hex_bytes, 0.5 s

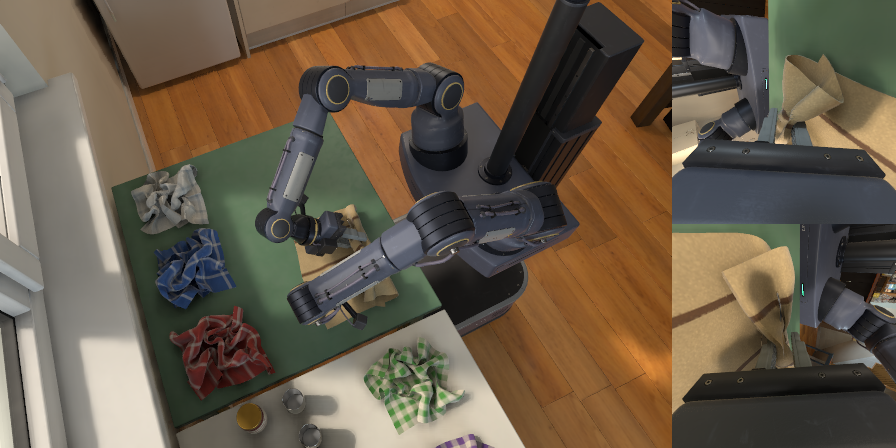R 23 1032 514, 82 56 10, 53 -82 23, 20. L 59 1032 436, 63 55 54, -52 82 -23, 19. Base. Camera 1867, -3 88 48, 100 3 0

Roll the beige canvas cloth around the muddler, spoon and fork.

7FB7E87EF7FF80380ACB080481D7F2800800800DF8800800800
